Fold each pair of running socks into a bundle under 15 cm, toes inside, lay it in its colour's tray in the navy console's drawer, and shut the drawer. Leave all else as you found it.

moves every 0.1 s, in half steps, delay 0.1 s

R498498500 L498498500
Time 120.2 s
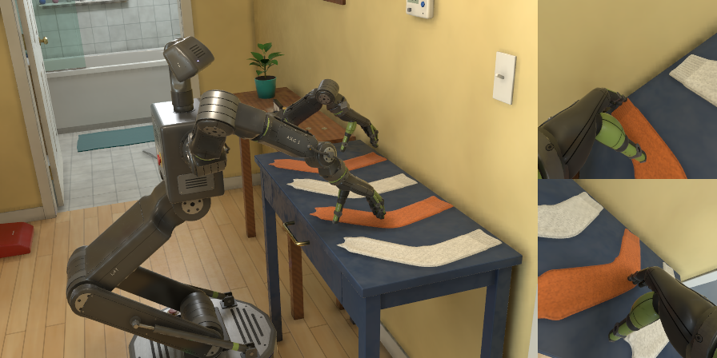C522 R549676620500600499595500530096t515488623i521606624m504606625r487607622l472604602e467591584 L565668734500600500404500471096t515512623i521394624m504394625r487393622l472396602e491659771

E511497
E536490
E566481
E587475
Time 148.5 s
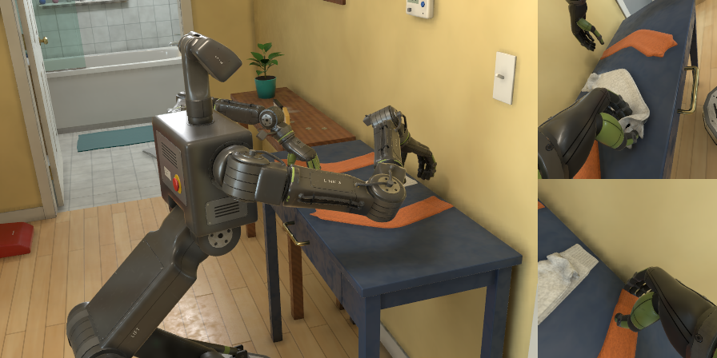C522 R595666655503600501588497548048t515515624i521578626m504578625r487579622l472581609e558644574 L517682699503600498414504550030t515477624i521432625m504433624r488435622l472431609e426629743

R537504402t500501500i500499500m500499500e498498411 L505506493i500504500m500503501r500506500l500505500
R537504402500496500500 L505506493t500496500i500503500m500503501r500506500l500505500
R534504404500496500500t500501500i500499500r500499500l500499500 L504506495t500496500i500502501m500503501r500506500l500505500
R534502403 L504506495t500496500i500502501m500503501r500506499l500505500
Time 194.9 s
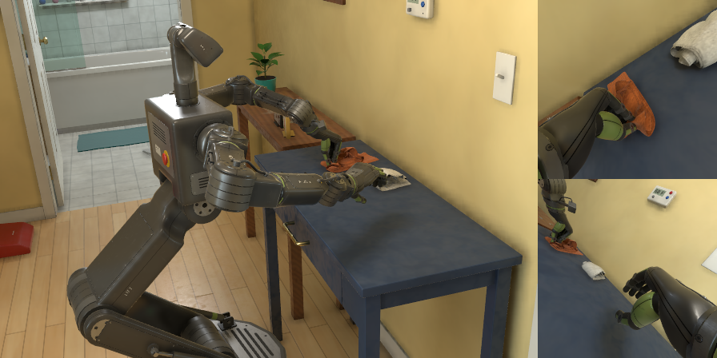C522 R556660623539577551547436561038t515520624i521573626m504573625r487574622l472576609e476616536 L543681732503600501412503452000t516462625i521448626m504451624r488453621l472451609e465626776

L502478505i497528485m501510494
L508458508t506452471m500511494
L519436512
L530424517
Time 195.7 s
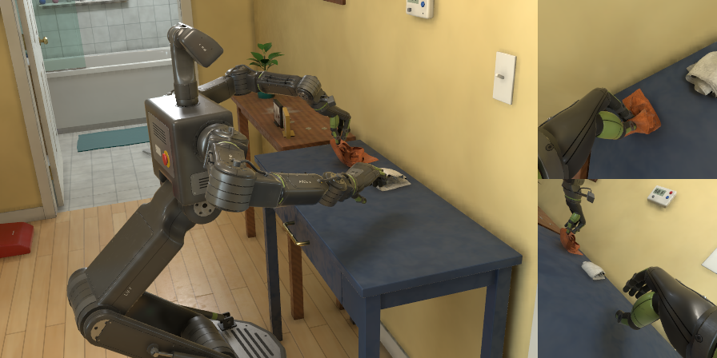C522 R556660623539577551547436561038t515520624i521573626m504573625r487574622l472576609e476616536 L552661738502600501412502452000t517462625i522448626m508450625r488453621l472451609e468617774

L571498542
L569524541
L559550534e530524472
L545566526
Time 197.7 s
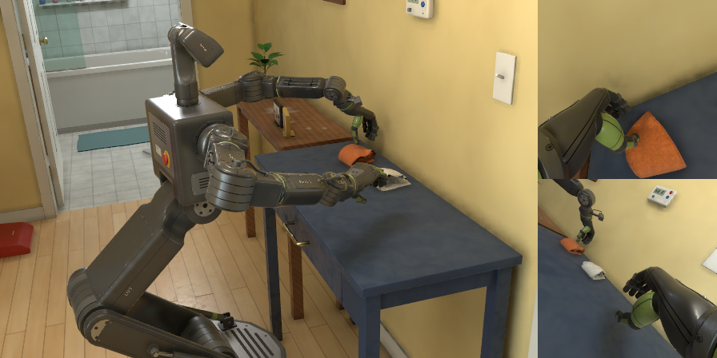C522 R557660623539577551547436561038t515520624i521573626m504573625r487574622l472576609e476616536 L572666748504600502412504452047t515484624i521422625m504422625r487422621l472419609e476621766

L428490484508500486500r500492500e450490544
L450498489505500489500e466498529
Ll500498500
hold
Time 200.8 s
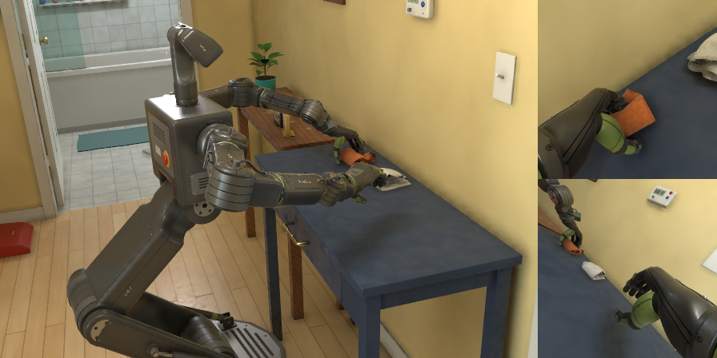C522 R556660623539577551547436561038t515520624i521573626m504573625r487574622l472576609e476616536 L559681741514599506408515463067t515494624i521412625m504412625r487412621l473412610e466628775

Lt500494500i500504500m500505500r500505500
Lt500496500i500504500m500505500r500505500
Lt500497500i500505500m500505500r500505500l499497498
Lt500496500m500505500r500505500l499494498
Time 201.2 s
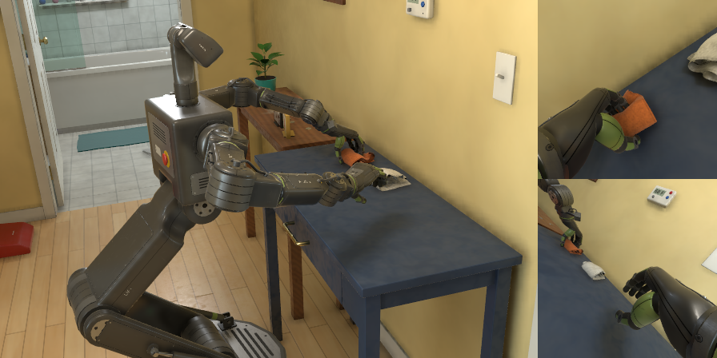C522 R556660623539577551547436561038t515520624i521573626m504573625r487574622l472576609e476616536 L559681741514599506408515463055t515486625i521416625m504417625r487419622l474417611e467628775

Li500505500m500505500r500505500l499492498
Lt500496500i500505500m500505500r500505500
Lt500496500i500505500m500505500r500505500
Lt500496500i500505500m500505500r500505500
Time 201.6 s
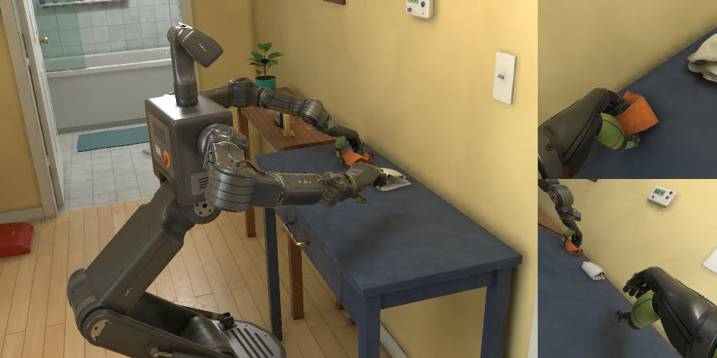C522 R556660623539577551547436561038t515520624i521573626m504573625r487574622l472576609e476616536 L559681741514599506408515463048t515483625i521419625m504420625r487423622l473411609e467628775

Lt500496500i500505500m500505500r500505500
Lt500496500i500505500m500505500r500505500
Li500505500m500499500r500505500
Lt500496500i501500500r500506500
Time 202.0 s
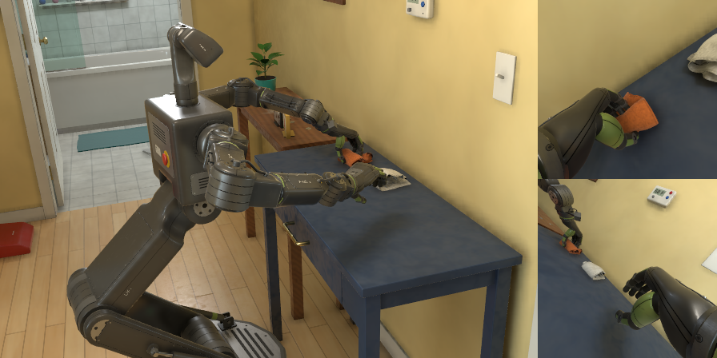C522 R556660623539577551547436561038t515520624i521573626m504573625r487574622l472576609e476616536 L559681741514599506408515463040t515478625i521422625m504424625r487428622l473410609e467628775

Lt500496500i500499500r500506500
Lt500496500r500506499
Lt500496500r500507499
Lt499495500r500507499
hold
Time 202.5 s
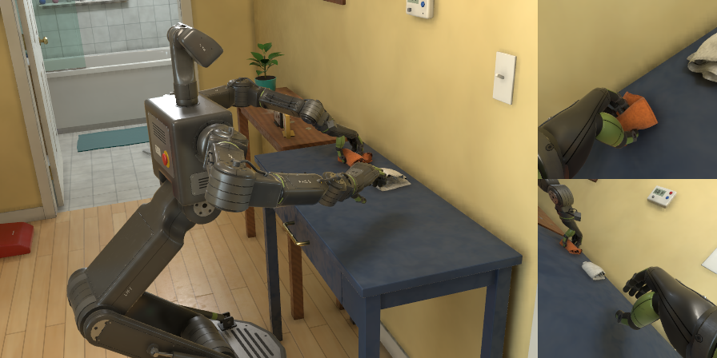C522 R556660623539577551547436561038t515520624i521573626m504573625r487574622l472576609e476616536 L559681741514599506408515463038t516475625i521420625m504423625r487432622l473410609e466628775

Lt499495500r501501499
Lt499494499
hold
Lt499495499r500501500
Lr500501500
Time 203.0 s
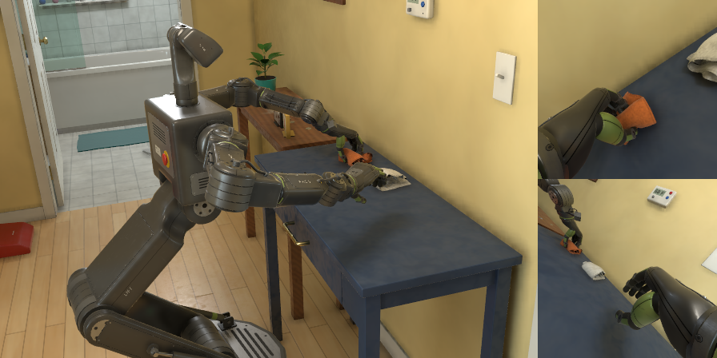C522 R556660623539577551547436561038t515520624i521573626m504573625r487574622l472576609e476616536 L559681741514599506408515463033t516469625i521420625m504422625r487431622l473409609e466628775

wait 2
Lt500494498i500505500m500502500r500496500
Lt502477491i500514498m500507499l500501500
Lt505463481i500523495m500511498l500502501
Lt505464479i500524494m500512497l500503501
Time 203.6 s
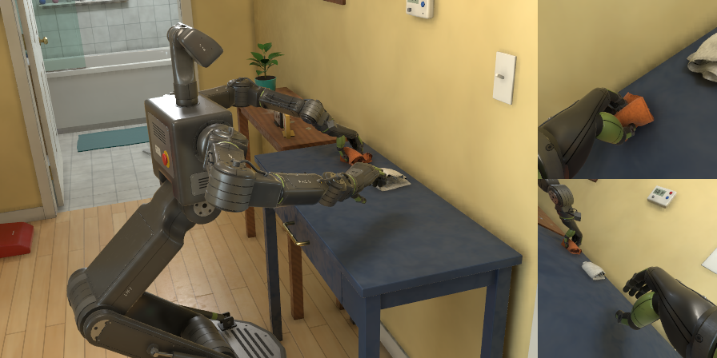C522 R556660623539577551547436561038t515520624i521573626m504573625r487574622l472576609e476616536 L559681741514599506408515463020t516459622i521423625m504424624r487427622l473410609e466628775

Lt504472483i499523494m501511497r501507498l500503501
L497504501l500502500
L497492501m500512497
L497470501t505474484i500524494
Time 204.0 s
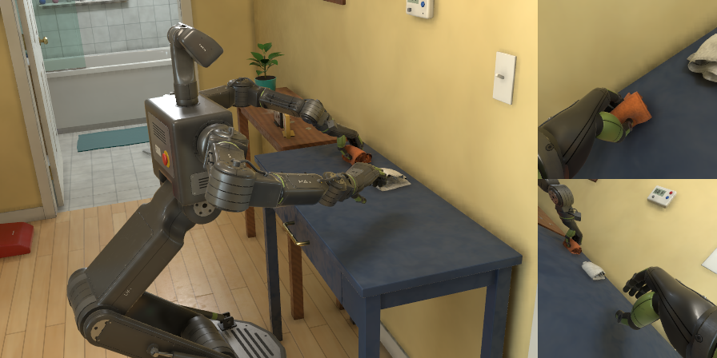C522 R556660623539577551547436561038t515520624i521573626m504573625r487574622l472576609e476616536 L559680741514599506408515463014t516453619i520424625m504425624r488428621l473414610e467628775

L490448498l500501500
L476432494500500500500m501512497l500502500
L463426490t505473483r500505499
L455422489e479458513
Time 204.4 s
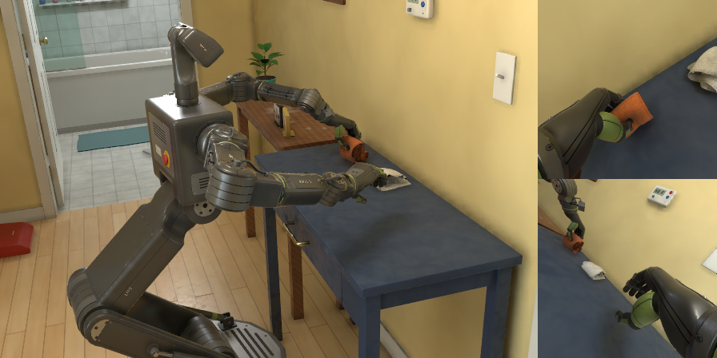C522 R556660623539577551547436561038t515520624i521573626m504573625r487574622l472576609e476616536 L555668740513599505408514464013t516454620i521425625m504426625r488429621l473415610e464622777

L452420486t504472483i499523494l500502500e477454512
L450422485r500505499e476454511
L461442490
L482470496m500512497l500501500
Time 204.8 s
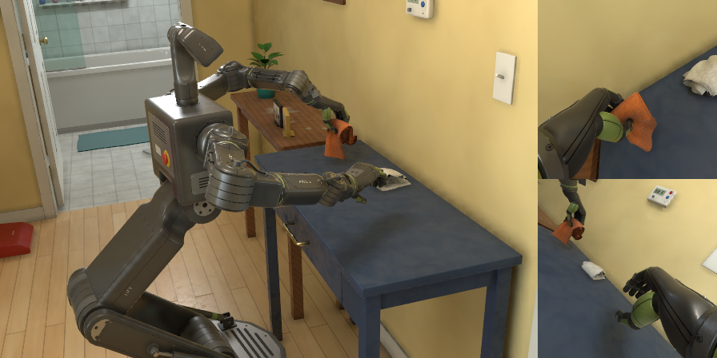C522 R556660623539577551547436561038t515520624i521573626m504573625r487574622l472576609e476616536 L545652737514599506408515463013t516454620i521425625m504426625r488429621l472417610e459613779

Lr500505499l500501500
Li499524493
Lr500506499l500501500
Ll500501500
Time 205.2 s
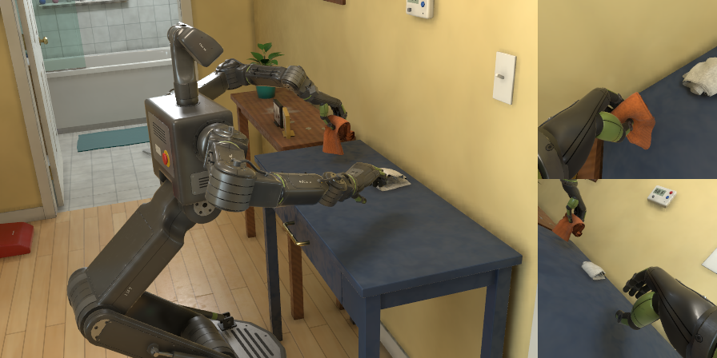C522 R556660623539577551547436561038t515520624i521573626m504573625r487574622l472576609e476616536 L545652737513599506408514463013t516454620i520425625m504427625r487430621l472418610e459613779

L497498501t505471482
Lr501506499l500501500
Ll500501500
hold
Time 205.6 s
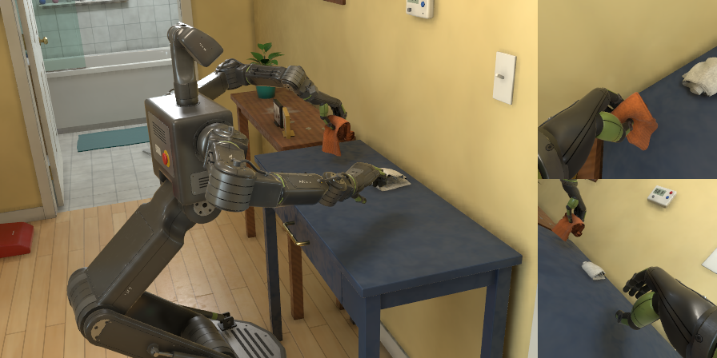C522 R556660623539577551547436561038t515520624i521573626m504573625r487574622l472576609e476616536 L545652737513599506408514464013t516454620i520425625m504427625r487430622l472419610e459613779

Lr500505499l500501500
Ll500501500 B495500493
Lr500504499 B484500478
Lm501512496l500501500 B471500461
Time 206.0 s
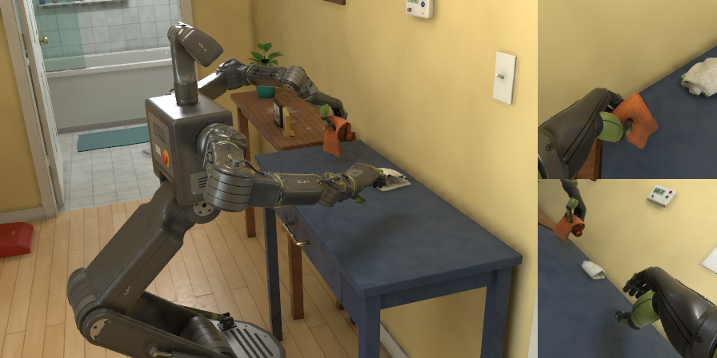C522 R555661621540577550548436561038t515520624i521573626m504573625r487574622l472576609e474616535 L546652735513599505407514465013t516454620i520425625m504427625r487430622l472421610e459613779

Ll500501500 B461500447
Ll500502500 B454501438
B452501434
B454501436
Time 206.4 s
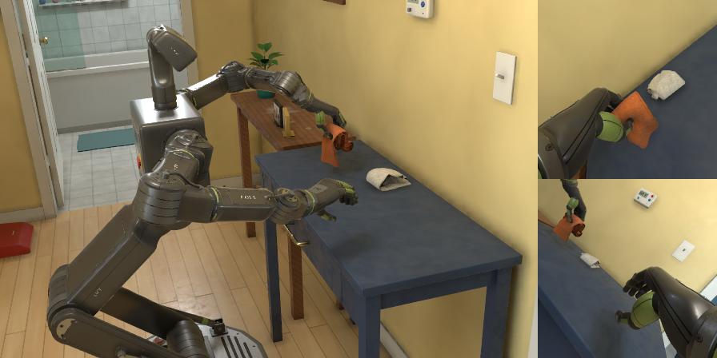C522 R531660594548577543557436552038t515520624i521573626m504573625r487574622l472576609e441616524 L540651708514599503403515480012t517454620i520425625m504427625r487431622l472422609e462613767

Ll500502500 B460501444
B469501457
B481501473
Ll501502500
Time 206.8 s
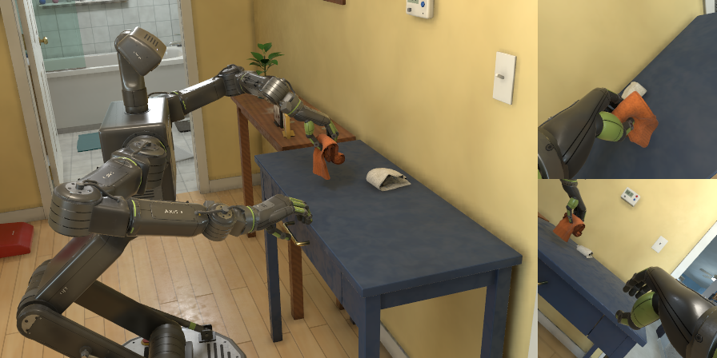C522 R505660574554577535564436543038t515520624i521573626m504573625r487574622l472576609e403616518 L531651685515599501401515495012t519453620i520425625m504428625r487431622l472424609e464613754

hold
Lr500503499
Ll500501500
Ll500501500
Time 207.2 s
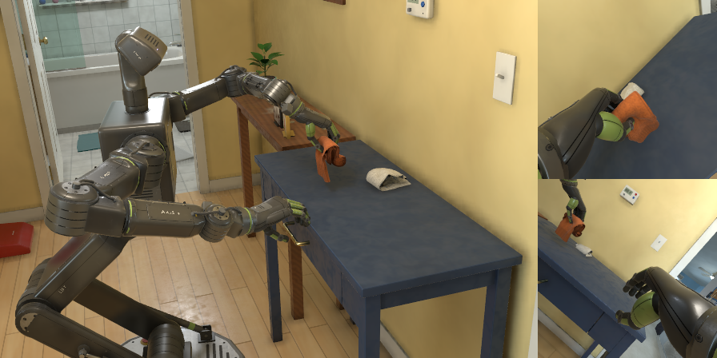C522 R505660573554577535564436542038t515520624i521573626m504573625r487574622l472576609e399616518 L532652684514599501401514496012t519453620i520425625m504428625r487431622l473426609e465613753

hold
Ll500501500
Ll500502500
hold
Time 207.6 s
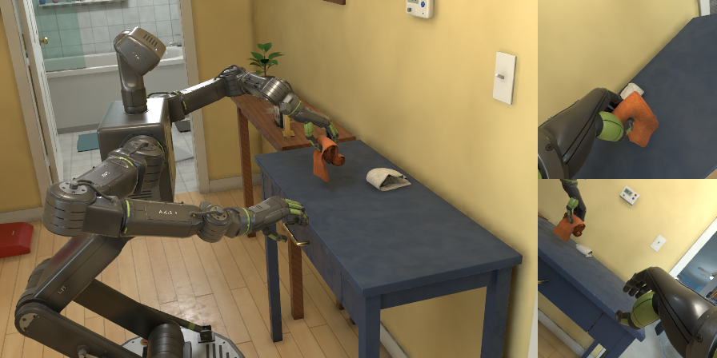C522 R504660573554577535564436542038t515520624i521573626m504573625r487574622l472576609e399616517 L531651684514599501401514496012t519453620i520425625m504428625r487431622l473427609e465613753

hold
Ll500502500
hold
Ll500502500
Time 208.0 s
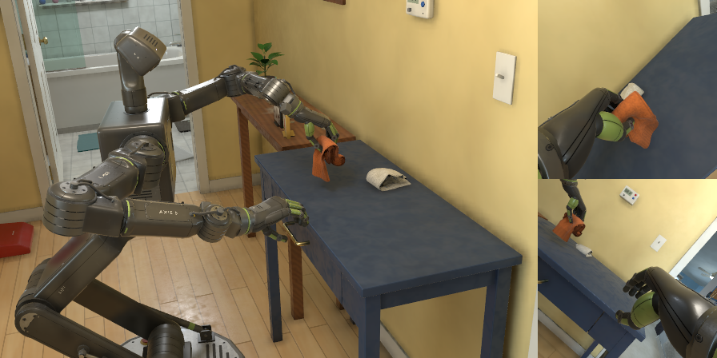C522 R504660573554577535564436542038t515520624i521573626m504573625r487574622l472576609e399616517 L531652684514599501401514496012t519453620i520425625m504428625r487431622l473429610e464613753

Lr501504499
hold
hold
hold
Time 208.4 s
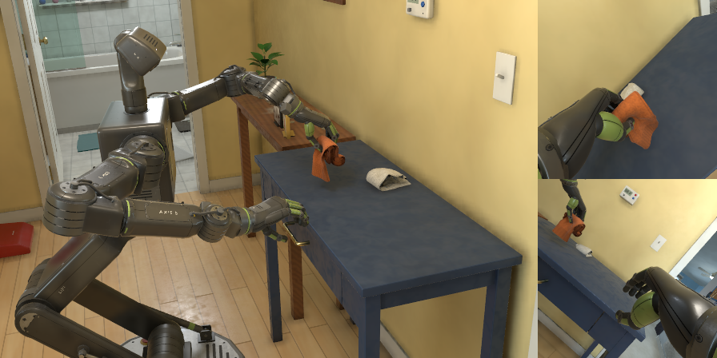C522 R504660573554577535564436542038t515520624i521573626m504573625r487574622l472576609e399616517 L531652684514599501401514496012t519453620i520425625m504428625r488432622l473430610e464613753

R498500504
R494512522504500494500
R493524542507498488500
R492530552507496488500e496586500
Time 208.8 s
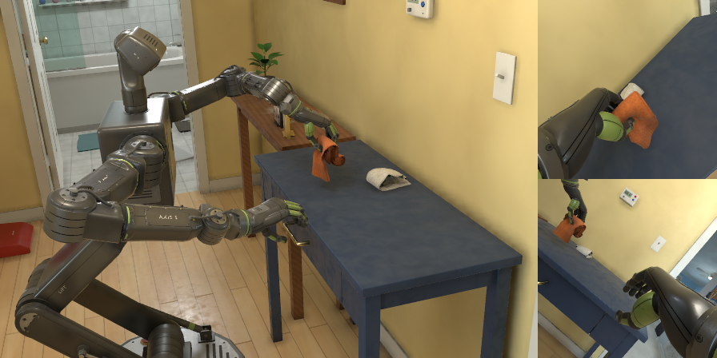C522 R504662576556574537562433541038t515520624i521573626m504573625r487574622l472576609e398620517 L531652684514599501401514496012t519453620i520425625m504428625r488432622l473430610e464613752

R493526544507498490500e502568504
R494518530504498494500e498550506
R495512520502498496500e498534506
R495510518502500496500e498528506
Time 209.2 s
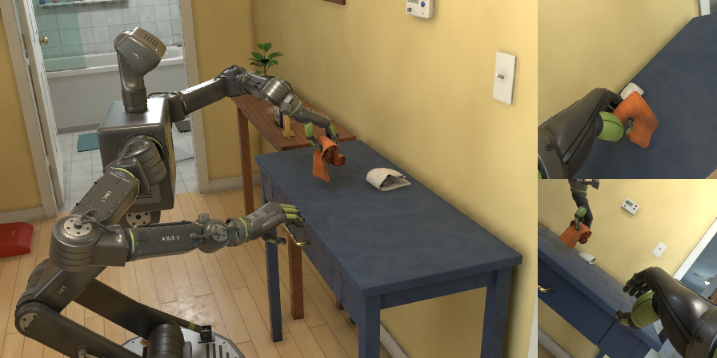C522 R503667584560569541557428539038t515520624i521573626m504573625r487574622l472576609e398635518 L531651684514599501401514496012t519453620i520425625m504428625r488432622l473430610e464613752

R497510520504500494500
R497510520
R497510520502498496500
R492510524502496496500e506514502
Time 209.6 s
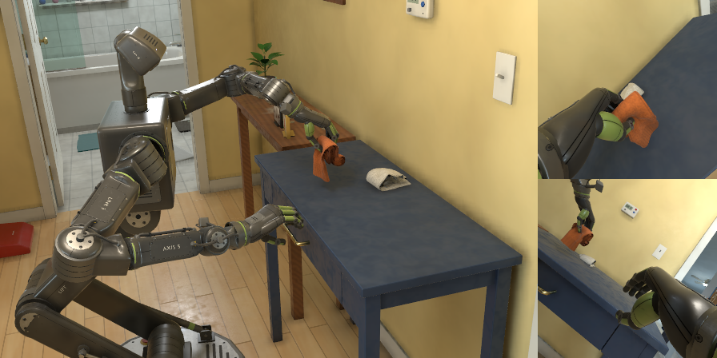C522 R502670589562566543554425537038t515520624i521573626m504573625r487574622l472576609e398644520 L531652684514599501401514496012t519453620i520425625m504428625r488432622l473430610e465613752

R492508524504496494500e514496495
R494510524504498494500e537466485
R498518530505498492500e576430471
R497526538507500490500e616420474
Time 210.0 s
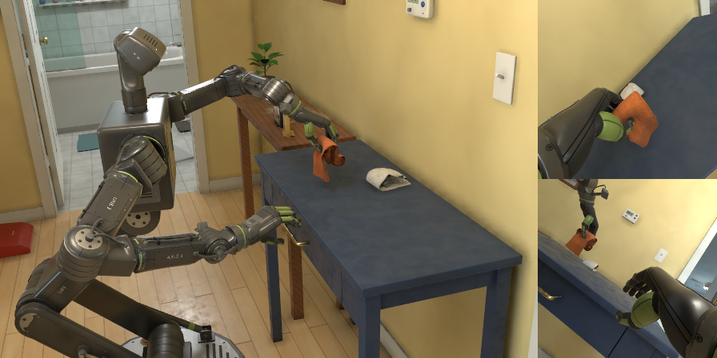C522 R501672594564561547550421535038t515520624i521573626m504573625r487574622l472576609e406637517 L531651684514599501401514496012t519453620i520425625m504428625r488432622l473430610e465613752

R495530542507500490500e629440489
R495530548507498488500e638468506
R492536560511496485500e660494528
R489544573513496483500e663532548
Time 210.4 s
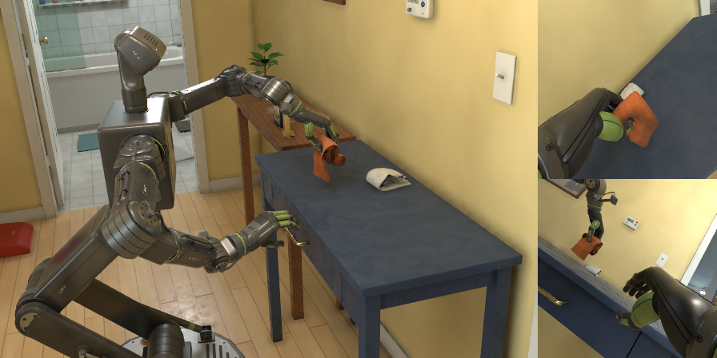C522 R500680604568553551543415531038t515520624i521573626m504573625r487574622l472576609e437628518 L531652684514599501401514496012t519453620i520425625m504428625r488432622l473430610e465613752

R486548583515496481500e642570564
R484552587518496479500e603602572
R484554589518496479500e565618573
R482554589517496481500e541618575
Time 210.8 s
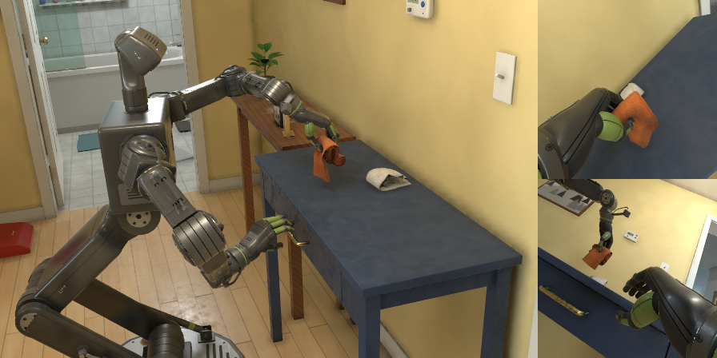C522 R499691622573536558529407522038t515520624i521573626m504573625r487574622l472576609e460648532 L532652684514599501401514496012t519453620i520425625m504428625r488432622l473430610e465613752

R482554587515496481500
R484556587516496479500
R486556587516496479500
R486552583515496481500e511580601
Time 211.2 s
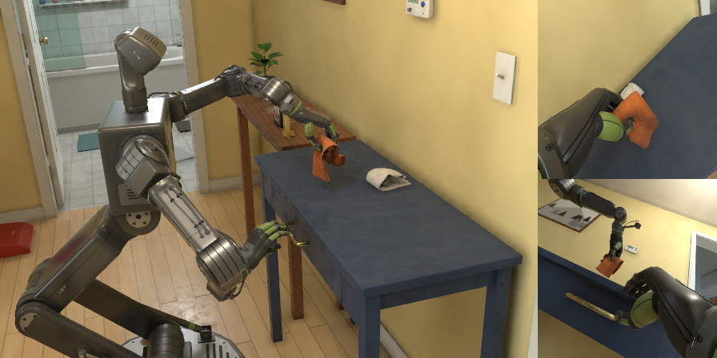C522 R496701639575519563515402512038t515520624i521573626m504573625r487574622l472576609e465665546 L531652684514599501401514496012t519453620i520425625m504428625r488432622l473430610e464613752

R490532553509498489500
R497510520
hold
R498498498
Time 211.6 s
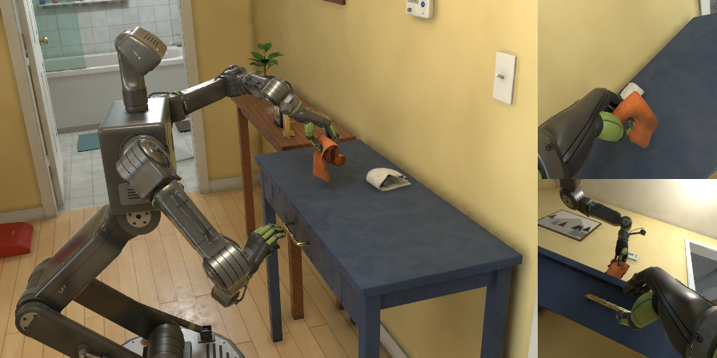C522 R495707648576510565508401507038t515520624i521573626m504573625r487574622l472576609e466677561 L531652684514599501401514496012t519453620i520425625m504428625r488432622l473430610e464613752

hold
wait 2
R498500498
hold
hold
